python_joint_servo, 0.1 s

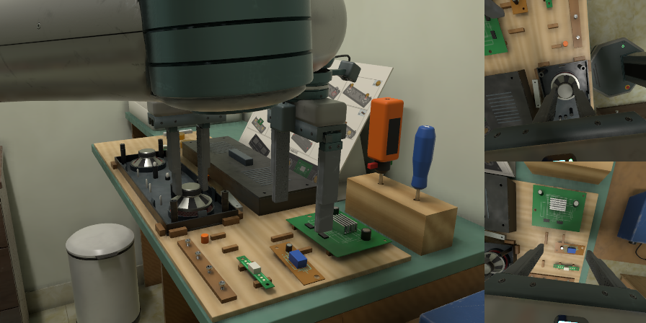R joints 104 69 -103 114 -85 88 53, 518 -415 894, 0 0 -100, -15 -99 0, 106. L joints 92 -7 -91 95 92 -88 3, 459 -180 869, 0 0 -100, -99 15 0, 39. Torso joints 610. Base. Camera 97 -878 1167, 54 78 -31, 82 -57 -1
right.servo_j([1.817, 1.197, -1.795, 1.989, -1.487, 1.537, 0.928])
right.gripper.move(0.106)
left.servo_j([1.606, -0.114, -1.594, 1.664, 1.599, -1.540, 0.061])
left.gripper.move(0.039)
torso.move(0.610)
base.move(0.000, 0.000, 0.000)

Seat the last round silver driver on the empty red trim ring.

left.servo_j([1.588, -0.115, -1.608, 1.656, 1.590, -1.534, 0.062])
left.gripper.move(0.027)
